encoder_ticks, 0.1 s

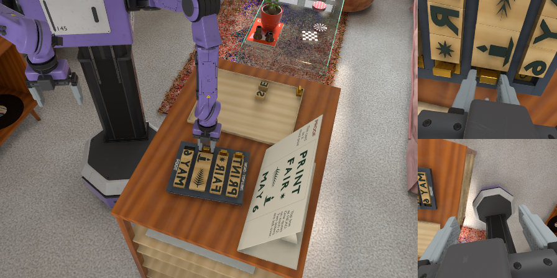R joints 133 10 60 83 107 96 -152, 490 -1 412, 0 0 -100, 0 -100 0, 94. L joints 121 31 -7 103 -29 -19 -9, 413 412 46, 0 0 -100, -27 -96 0, 34. Torso joints 794. Base. Camera 1227 340 1156, -61 6 -79, 8 100 1
3566,2157,2731,2989,3264,3138,320,94,3421,2405,1966,3218,1716,1837,1943,34,794,0,0,2048

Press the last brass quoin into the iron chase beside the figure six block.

3567,2159,2732,2991,3264,3137,321,94,3477,2405,1941,3252,1724,1820,1948,34,794,0,0,2048
